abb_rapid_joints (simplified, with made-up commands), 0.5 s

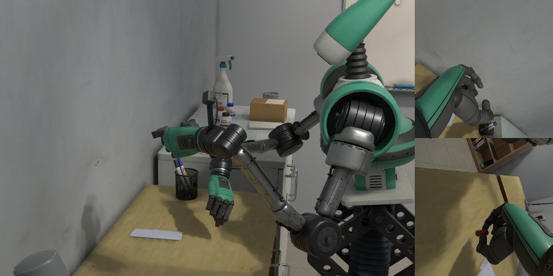R joints 50 20 -62 96 71 -64 -68, 419 97 51, 29 18 -94, -48 88 2, 1, tips 17 34 107, 19 56 108, 6 44 65, -9 40 58, -21 40 52. L joints 22 22 32 120 76 -80 69, 496 285 387, 31 -95 -1, -92 -30 25, 16, tips 17 -25 106, 17 -69 107, 6 -43 74, -10 -40 66, -21 -39 60. Torso joints 239. Camera 162 1657 753, 17 -95 -27, -98 -18 1
T_ROB_R: MoveAbsJ [49.6,20.4,-62.3,96.3,70.8,-64.2,-68.0], v10, fine, tool0;
T_ROB_R: g_MoveTo 0.9;
T_ROB_R: Set_thumb [17.2,33.8,106.6];
T_ROB_R: Set_index [18.6,55.5,108.3];
T_ROB_R: Set_middle [6.5,43.9,65.2];
T_ROB_R: Set_ring [-9.5,40.1,58.2];
T_ROB_R: Set_little [-21.1,39.7,52.4];
T_ROB_L: MoveAbsJ [21.9,21.5,31.9,120.5,76.1,-79.8,69.5], v10, fine, tool0;
T_ROB_L: g_MoveTo 15.7;
T_ROB_L: Set_thumb [17.2,-25.4,106.1];
T_ROB_L: Set_index [17.1,-68.7,107.3];
T_ROB_L: Set_middle [6.3,-43.4,74.0];
T_ROB_L: Set_ring [-9.8,-40.4,66.0];
T_ROB_L: Set_little [-21.3,-39.1,59.6];
Set_torso [238.8];

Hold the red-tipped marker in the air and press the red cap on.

T_ROB_R: MoveAbsJ [53.3,28.4,-52.1,100.6,80.7,-69.5,-67.4], v300, fine, tool0;
T_ROB_R: g_MoveTo 0.0;
T_ROB_R: Set_thumb [17.7,39.4,103.9];
T_ROB_R: Set_index [19.8,48.7,104.7];
T_ROB_R: Set_middle [6.4,44.3,63.5];
T_ROB_R: Set_ring [-10.5,41.3,57.0];
T_ROB_R: Set_little [-21.1,40.6,51.5];
T_ROB_L: MoveAbsJ [20.8,21.8,30.4,121.6,74.9,-79.8,68.1], v30, fine, tool0;
T_ROB_L: g_MoveTo 16.0;
T_ROB_L: Set_thumb [16.8,-24.8,106.1];
T_ROB_L: Set_index [17.1,-68.8,107.3];
T_ROB_L: Set_middle [6.1,-43.5,73.3];
T_ROB_L: Set_ring [-9.9,-40.6,65.7];
T_ROB_L: Set_little [-21.5,-39.2,60.0];
